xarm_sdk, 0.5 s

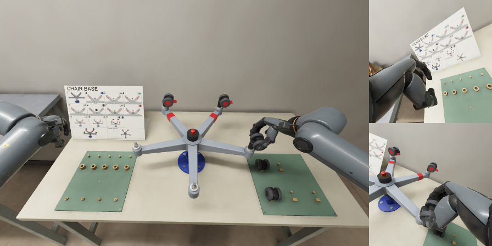R 486 -353 249, 5 34 -94, 99 -16 -1, 43, tips 17 15 123, 26 75 125, 6 74 124, -14 43 56. L 602 347 260, 1 0 -100, -98 -17 -1, 10, tips 18 -28 108, 26 -65 109, 6 -43 75, -13 -41 67. Base. Head -10 43. Camera 132 -15 715, 72 -13 -68, -17 -98 0
right.set_servo_cartesian([486.5, -352.8, 248.8, -179.5, -20.1, 80.8])
right.set_gripper_position(376)
right.move_thumb(16.8, 15.4, 123.2)
right.move_index(26.0, 74.6, 124.8)
right.move_middle(5.6, 74.2, 124.3)
right.move_ring(-13.6, 42.8, 56.4)
left.set_servo_cartesian([602.3, 347.5, 260.5, -179.5, -0.2, -80.0])
left.set_gripper_position(91)
left.move_thumb(17.6, -27.6, 107.6)
left.move_index(25.7, -65.4, 108.7)
left.move_middle(5.6, -43.3, 74.7)
left.move_ring(-13.1, -40.6, 66.9)
base.move(0.0, 0.0, 0.0)
head.move(-10.0, 43.0)

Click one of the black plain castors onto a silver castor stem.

right.set_servo_cartesian([486.8, -351.9, 252.8, -179.5, -20.1, 80.8])
right.set_gripper_position(342)
right.move_thumb(16.9, 14.7, 123.3)
right.move_index(26.0, 75.1, 125.3)
right.move_middle(5.6, 74.3, 124.4)
right.move_ring(-13.4, 42.9, 56.4)
left.set_servo_cartesian([602.5, 347.8, 260.9, -179.5, -0.2, -80.0])
left.set_gripper_position(94)
left.move_thumb(17.7, -27.0, 107.6)
left.move_index(25.8, -65.5, 108.7)
left.move_middle(5.6, -43.3, 74.8)
left.move_ring(-13.4, -40.8, 66.1)
